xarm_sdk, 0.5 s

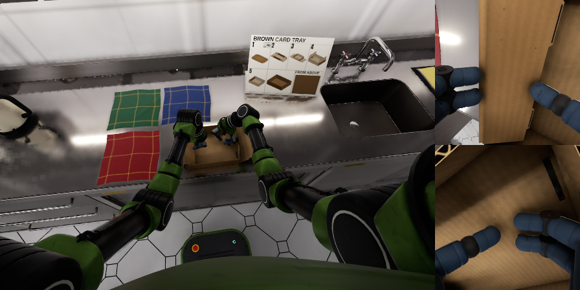R 587 -111 6, -10 16 -98, -47 -88 -10, 12, tips 0 -15 130, 12 14 131, -12 14 130. L 553 65 41, 0 44 -90, 0 -90 -44, 44, tips 0 30 130, 12 -31 129, -12 -31 129. Base. Camera 96 -11 874, 48 -7 -87, -15 -99 0
right.set_servo_cartesian([587.4, -111.5, 6.1, -174.3, 9.5, -27.2])
right.set_gripper_position(83)
right.move_thumb(0.0, -15.2, 129.6)
right.move_index(11.5, 14.2, 130.8)
right.move_middle(-11.5, 14.3, 130.5)
left.set_servo_cartesian([553.1, 64.9, 40.7, -153.7, 0.0, 0.2])
left.set_gripper_position(297)
left.move_thumb(0.0, 30.0, 129.5)
left.move_index(11.5, -31.0, 129.3)
left.move_middle(-11.5, -31.2, 129.4)
base.move(0.0, 0.0, 0.0)

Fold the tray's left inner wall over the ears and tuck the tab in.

right.set_servo_cartesian([584.7, -113.4, -1.1, -174.2, 10.2, -27.2])
right.set_gripper_position(127)
right.move_thumb(0.0, -15.4, 129.9)
right.move_index(11.5, 27.1, 138.3)
right.move_middle(-11.5, 14.5, 130.4)
left.set_servo_cartesian([552.0, 78.0, 20.3, -167.6, 0.3, 0.1])
left.set_gripper_position(195)
left.move_thumb(0.0, 23.5, 127.4)
left.move_index(11.5, -29.4, 131.5)
left.move_middle(-11.5, -28.9, 132.0)
